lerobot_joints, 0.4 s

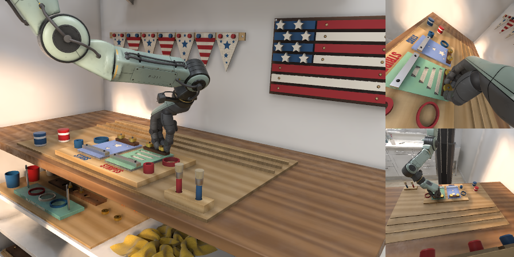R joints -1 26 55 38 -88 -101, 587 136 65, -1 3 -100, -14 99 3, 16, tips 18 38 148, 31 73 150, 8 74 149, -13 49 72. Torso joints 811. Base. Camera 192 -825 380, 45 86 -24, 89 -45 2
{"j1.pos": -1.2, "j2.pos": 26.5, "j3.pos": 54.9, "j4.pos": 38.3, "j5.pos": -88.1, "j6.pos": -100.6, "grip.pos": 14, "thumb_x.pos": 18.3, "thumb_y.pos": 38.0, "thumb_z.pos": 147.9, "index_x.pos": 31.3, "index_y.pos": 73.5, "index_z.pos": 149.7, "middle_x.pos": 7.6, "middle_y.pos": 73.6, "middle_z.pos": 149.2, "ring_x.pos": -13.2, "ring_y.pos": 49.0, "ring_z.pos": 72.1, "t1.pos": 811.0, "forward.pos": 0.0, "left.pos": 0.0, "turn_left.pos": 0.0}

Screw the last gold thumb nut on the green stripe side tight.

{"j1.pos": -1.5, "j2.pos": 12.8, "j3.pos": 75.6, "j4.pos": 35.8, "j5.pos": -72.0, "j6.pos": -68.6, "grip.pos": 2, "thumb_x.pos": 21.2, "thumb_y.pos": 51.6, "thumb_z.pos": 143.9, "index_x.pos": 29.3, "index_y.pos": 66.5, "index_z.pos": 147.7, "middle_x.pos": 7.5, "middle_y.pos": 67.8, "middle_z.pos": 146.5, "ring_x.pos": -13.2, "ring_y.pos": 50.5, "ring_z.pos": 68.1, "t1.pos": 811.1, "forward.pos": -0.1, "left.pos": 0.0, "turn_left.pos": 0.0}
